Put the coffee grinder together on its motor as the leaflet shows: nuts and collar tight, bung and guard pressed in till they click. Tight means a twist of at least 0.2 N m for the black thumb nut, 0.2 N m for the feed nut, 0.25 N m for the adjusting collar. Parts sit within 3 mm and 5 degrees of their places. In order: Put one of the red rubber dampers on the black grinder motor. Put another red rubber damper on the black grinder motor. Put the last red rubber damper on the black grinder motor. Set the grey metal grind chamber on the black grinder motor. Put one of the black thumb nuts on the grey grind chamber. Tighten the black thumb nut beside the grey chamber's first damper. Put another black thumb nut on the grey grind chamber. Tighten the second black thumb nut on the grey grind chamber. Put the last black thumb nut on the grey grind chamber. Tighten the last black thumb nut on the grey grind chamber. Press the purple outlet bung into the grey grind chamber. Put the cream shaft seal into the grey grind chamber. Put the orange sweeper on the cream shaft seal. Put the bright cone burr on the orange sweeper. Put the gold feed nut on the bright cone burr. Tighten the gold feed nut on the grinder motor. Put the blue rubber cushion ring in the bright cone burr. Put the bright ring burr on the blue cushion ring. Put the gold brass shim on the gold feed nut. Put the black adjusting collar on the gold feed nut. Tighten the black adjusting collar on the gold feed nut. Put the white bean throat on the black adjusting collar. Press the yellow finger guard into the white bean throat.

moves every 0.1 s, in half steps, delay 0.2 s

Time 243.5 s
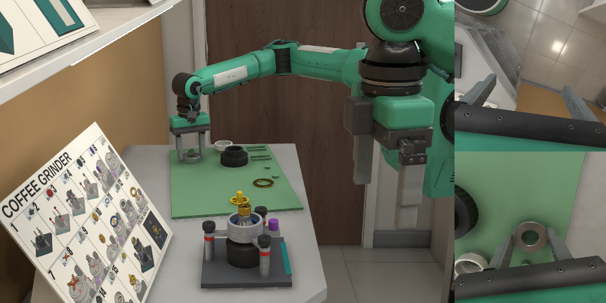C520 R471637627501600501406501467055e545574681 L541566390500600500513500401110e624552379

R522422415
R527442387e454480462
R532466375500500500500e446480451
R532474371e441484441
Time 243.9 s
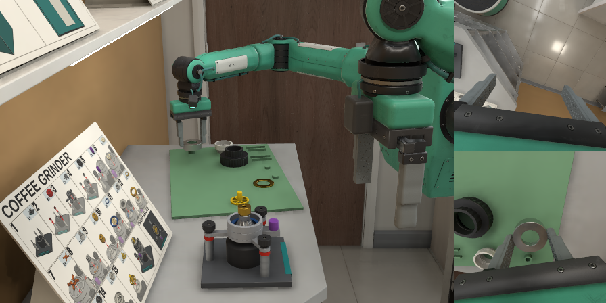C520 R474623615501600501406501467055e539570677 L542565390500600500513500401110e624552379

R534476367498500500500e439486435
R534474367
R534476367
R534480371
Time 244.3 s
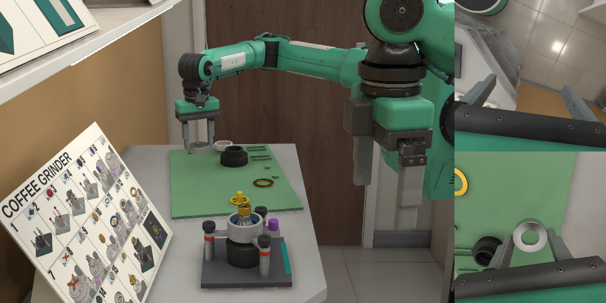C520 R480617588501600501406501467055e527566664 L541565390500600500513500401110e624552379

R532478369
R534478369e447482399
R534478369e453480396
R534476371e459484392
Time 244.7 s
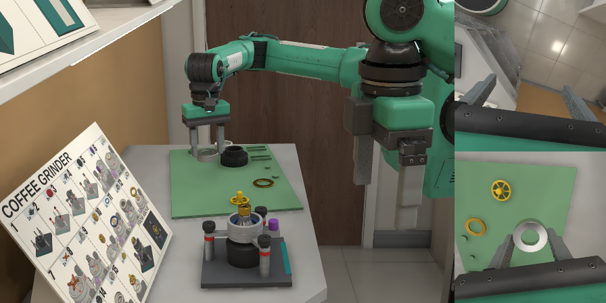C520 R487614560501600501406501467055e515563644 L542566390500600500513500401110e624552379

R534476371e465484386
R534478369
R534478371
R534478371
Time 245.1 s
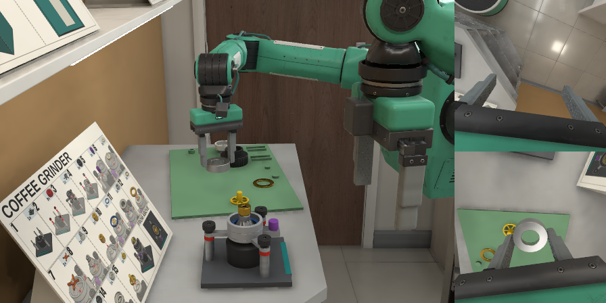C520 R493609532501600501406501467055e508559620 L542566390500600500513500401110e624552379

R532476373
R532476373
R532482381
R527494399
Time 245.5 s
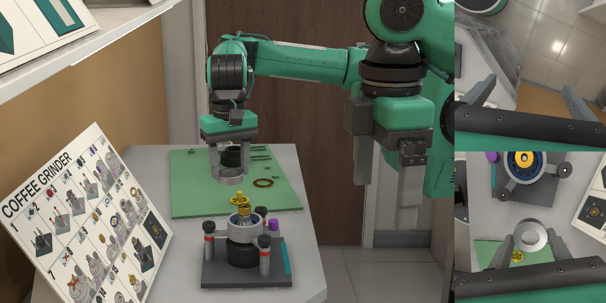C520 R500605505501600502406501467055e507556593 L542566390500600500513500401110e624552379

R519506427
R510516458
R505516486
hold
